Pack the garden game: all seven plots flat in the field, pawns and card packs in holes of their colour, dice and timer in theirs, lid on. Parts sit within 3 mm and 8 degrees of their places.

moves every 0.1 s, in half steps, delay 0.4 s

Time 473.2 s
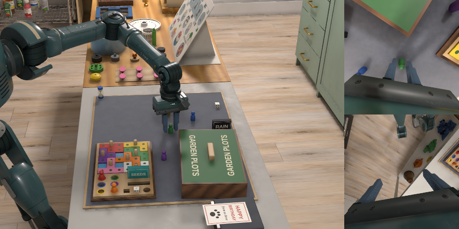C532 R383679487500600499563500577110e313636460 L498742614501600499406501467026e448669668

hold
hold
L500496500
L500480500500500500494
L497460495
L483444472
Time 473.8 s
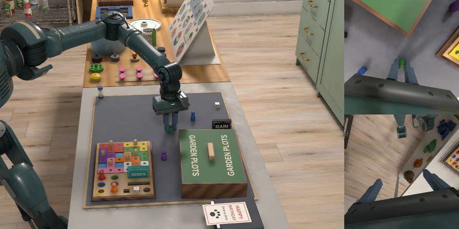C532 R383679487500600500563500577110e313636460 L498742614501600499406501467016e448669668

L466438448
L454452425
Re500502500 L445474412e527486464
L440490407e533486453
L439496404499500502500e535488446
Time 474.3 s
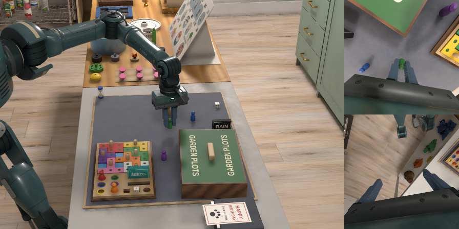C532 R383679487500600499563500577110e313636460 L496733610501600499406501467016e448668668

L436502406e535488438
L438502406e533484433
L439500404e533488426
L440498407e530492421
L439502404e527488410
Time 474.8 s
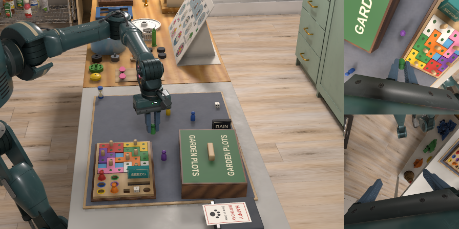C532 R383679487500600499563500577110e313635460 L481727586500600500405500467016e457664655

L440506407
L445516412
L454530430
L473538458
L490538484
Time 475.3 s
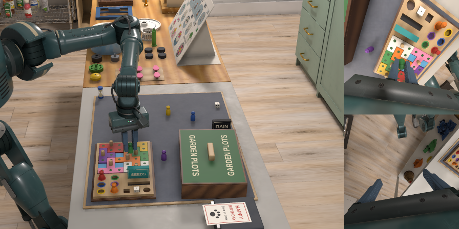C532 R383679487500600499563500577110e313636460 L464728561500600500405500467016e465661632

L500526500
hold
hold
hold
L500502500
